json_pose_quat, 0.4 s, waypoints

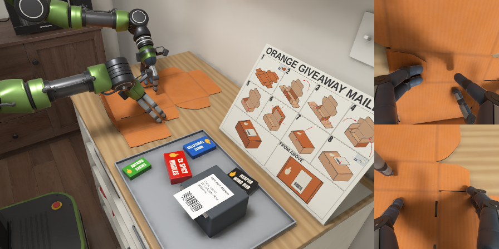R 590 -127 18, 52 2 -85, 11 -99 4, 126, tips 0 -75 143, 12 66 147, -12 74 145. L 640 6 25, 0 -17 -99, 0 -99 17, 58, tips 0 42 140, 12 -32 139, -12 -33 139. Base. Camera 331 -964 624, 34 71 -62, 90 -43 1
{"right": {"position": [0.590, -0.127, 0.018], "rotation": [0.006, 0.961, 0.059, 0.270], "gripper": 0.126, "thumb": [0.000, -0.075, 0.143], "index": [0.012, 0.066, 0.147], "middle": [-0.012, 0.074, 0.145]}, "left": {"position": [0.640, 0.006, 0.025], "rotation": [0.083, 0.997, 0.000, 0.002], "gripper": 0.058, "thumb": [0.000, 0.042, 0.140], "index": [0.012, -0.032, 0.139], "middle": [-0.012, -0.033, 0.139]}, "base": [0.000, 0.000, 0.000]}

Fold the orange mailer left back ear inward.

{"right": {"position": [0.594, -0.134, 0.026], "rotation": [0.012, 0.970, 0.060, 0.234], "gripper": 0.088, "thumb": [0.000, -0.051, 0.146], "index": [0.012, 0.048, 0.147], "middle": [-0.012, 0.059, 0.147]}, "left": {"position": [0.639, 0.055, 0.046], "rotation": [0.080, 0.997, -0.002, 0.010], "gripper": 0.126, "thumb": [0.000, 0.073, 0.147], "index": [0.012, -0.081, 0.145], "middle": [-0.012, -0.080, 0.145]}}
